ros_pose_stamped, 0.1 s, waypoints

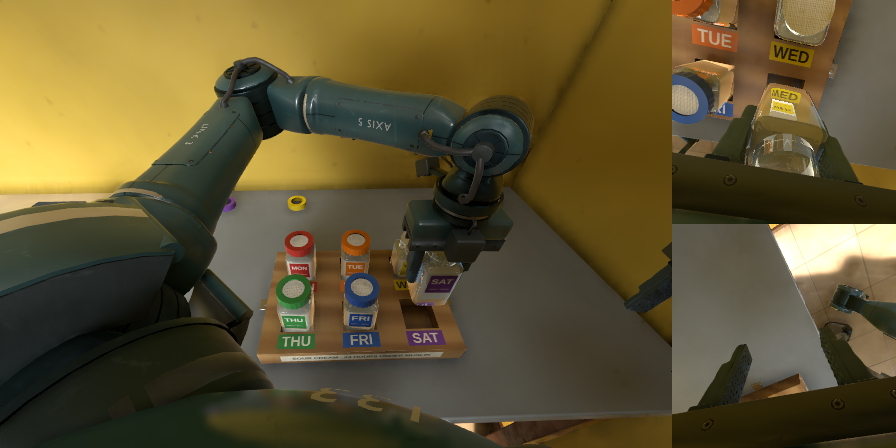R 429 -145 168, 0 -1 -100, -89 -45 0, 70. L 366 93 143, 1 1 -100, 64 -77 0, 54. Base. Head 40 41. Camera 94 54 444, 58 48 -66, 64 -77 0
right_pose: {position: {x: 0.4290, y: -0.1448, z: 0.1676}, orientation: {x: 0.853, y: -0.522, z: 0.000, w: 0.003}}
right_gripper: {position: 0.0700}
left_pose: {position: {x: 0.3658, y: 0.0931, z: 0.1430}, orientation: {x: -0.940, y: -0.340, z: -0.006, w: 0.003}}
left_gripper: {position: 0.0538}
base: {forward: 0.0000, left: 0.0000, turn_left: 0.000}
head: {pan: 0.698, tilt: 0.717}

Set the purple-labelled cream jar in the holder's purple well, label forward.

right_pose: {position: {x: 0.4289, y: -0.1448, z: 0.1667}, orientation: {x: 0.852, y: -0.523, z: -0.001, w: 0.003}}
left_pose: {position: {x: 0.3630, y: 0.0904, z: 0.1232}, orientation: {x: -0.937, y: -0.349, z: -0.005, w: 0.000}}
left_gripper: {position: 0.0439}
